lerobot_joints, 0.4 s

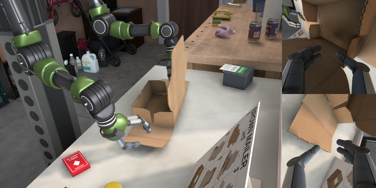R joints 19 9 79 9 -85 -71, 573 -267 70, 47 60 -65, 39 51 76, 43, tips 0 -33 146, 12 28 147, -12 28 147. L joints 0 10 84 8 -82 -80, 579 97 103, 25 -73 -63, 2 66 -75, 38, tips 0 27 145, 12 -28 146, -12 -28 146. Torso joints 735. Base. Camera 882 -860 607, -39 78 -49, 91 40 -8
{"right_j1.pos": 18.6, "right_j2.pos": 9.5, "right_j3.pos": 79.3, "right_j4.pos": 8.8, "right_j5.pos": -85.2, "right_j6.pos": -71.1, "right_grip.pos": 34, "right_thumb_x.pos": 0.0, "right_thumb_y.pos": -32.6, "right_thumb_z.pos": 145.9, "right_index_x.pos": 11.5, "right_index_y.pos": 27.8, "right_index_z.pos": 146.6, "right_middle_x.pos": -11.5, "right_middle_y.pos": 27.8, "right_middle_z.pos": 146.7, "left_j1.pos": -0.4, "left_j2.pos": 9.5, "left_j3.pos": 83.9, "left_j4.pos": 8.1, "left_j5.pos": -81.6, "left_j6.pos": -80.1, "left_grip.pos": 30, "left_thumb_x.pos": 0.0, "left_thumb_y.pos": 27.3, "left_thumb_z.pos": 144.9, "left_index_x.pos": 11.5, "left_index_y.pos": -27.9, "left_index_z.pos": 146.3, "left_middle_x.pos": -11.5, "left_middle_y.pos": -27.9, "left_middle_z.pos": 146.3, "t1.pos": 734.6, "forward.pos": 0.0, "left.pos": 0.0, "turn_left.pos": 0.0}

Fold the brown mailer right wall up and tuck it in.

{"right_j1.pos": 16.5, "right_j2.pos": 8.2, "right_j3.pos": 89.9, "right_j4.pos": 15.5, "right_j5.pos": -93.8, "right_j6.pos": -74.0, "right_grip.pos": 39, "right_thumb_x.pos": 0.0, "right_thumb_y.pos": -33.6, "right_thumb_z.pos": 144.9, "right_index_x.pos": 11.5, "right_index_y.pos": 33.3, "right_index_z.pos": 146.6, "right_middle_x.pos": -11.5, "right_middle_y.pos": 33.3, "right_middle_z.pos": 146.7, "left_j1.pos": 0.3, "left_j2.pos": 10.0, "left_j3.pos": 80.6, "left_j4.pos": 9.7, "left_j5.pos": -79.4, "left_j6.pos": -81.6, "left_grip.pos": 58, "left_thumb_x.pos": 0.0, "left_thumb_y.pos": 62.2, "left_thumb_z.pos": 144.7, "left_index_x.pos": 11.5, "left_index_y.pos": -28.2, "left_index_z.pos": 146.3, "left_middle_x.pos": -11.5, "left_middle_y.pos": -28.2, "left_middle_z.pos": 146.4, "t1.pos": 733.4, "forward.pos": -0.1, "left.pos": 0.0, "turn_left.pos": 0.0}
